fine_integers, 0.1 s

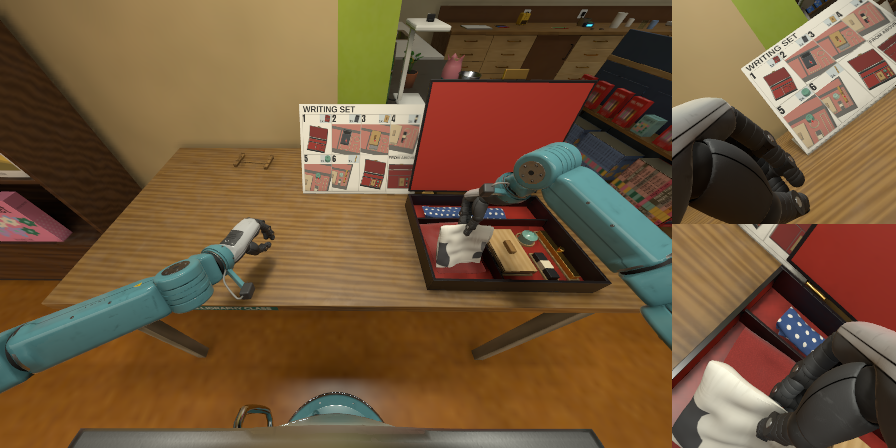R 521 -335 921, -30 7 -95, 95 -1 -30, 0, tips 15 36 126, 21 52 126, 4 50 127. L 491 174 906, 46 -24 -85, -85 13 -50, 4, tips 15 -37 124, 21 -57 126, 4 -56 125. Base. Head 0 49. Camera 145 0 1363, 66 0 -75, 0 -100 0
52073,-33493,92133,-20462,-20098,2335,0,1531,3633,12574,2107,5204,12600,434,5001,12682,49143,17374,90575,-17921,21946,-7394,431,1488,-3711,12417,2124,-5673,12552,380,-5611,12525,0,0,0,8,8490

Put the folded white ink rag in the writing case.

53169,-33490,91363,-20433,-20053,2401,0,1585,4940,12184,2079,4675,12389,467,4421,12389,49150,17373,90572,-17922,21947,-7396,405,1472,-3717,12418,2132,-5636,12512,379,-5675,12525,-1,1,1,6,8490
